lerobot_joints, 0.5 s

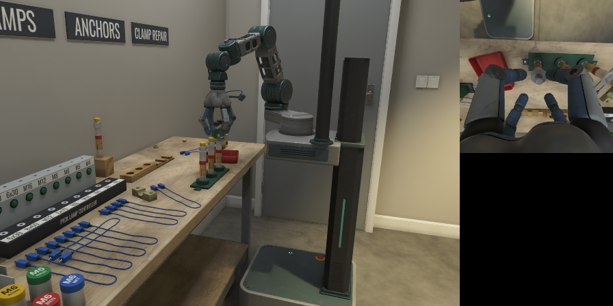R joints 44 -112 22 95 0 63 20, 332 258 168, 0 0 -100, 68 74 0, 56, tips 0 -38 157, 37 0 158, 0 37 158, -38 0 157. Torso joints 586. Base. Camera -161 1585 452, 30 -92 -26, -95 -32 1
{"j1.pos": 44.4, "j2.pos": -112.0, "j3.pos": 21.9, "j4.pos": 95.1, "j5.pos": 0.0, "j6.pos": 62.8, "j7.pos": 20.1, "grip.pos": 35, "thumb_x.pos": 0.0, "thumb_y.pos": -37.9, "thumb_z.pos": 157.1, "index_x.pos": 37.3, "index_y.pos": 0.0, "index_z.pos": 157.6, "middle_x.pos": 0.0, "middle_y.pos": 37.2, "middle_z.pos": 157.5, "ring_x.pos": -37.7, "ring_y.pos": 0.0, "ring_z.pos": 157.1, "t1.pos": 586.4, "forward.pos": 0.0, "left.pos": 0.0, "turn_left.pos": 0.0}

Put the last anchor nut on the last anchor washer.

{"j1.pos": 45.6, "j2.pos": -99.1, "j3.pos": 20.5, "j4.pos": 92.2, "j5.pos": 0.5, "j6.pos": 67.2, "j7.pos": -12.9, "grip.pos": 35, "thumb_x.pos": 0.0, "thumb_y.pos": -38.0, "thumb_z.pos": 157.0, "index_x.pos": 37.7, "index_y.pos": 0.0, "index_z.pos": 157.6, "middle_x.pos": 0.0, "middle_y.pos": 36.5, "middle_z.pos": 157.4, "ring_x.pos": -37.1, "ring_y.pos": 0.0, "ring_z.pos": 157.1, "t1.pos": 586.3, "forward.pos": 0.2, "left.pos": 0.0, "turn_left.pos": 0.0}
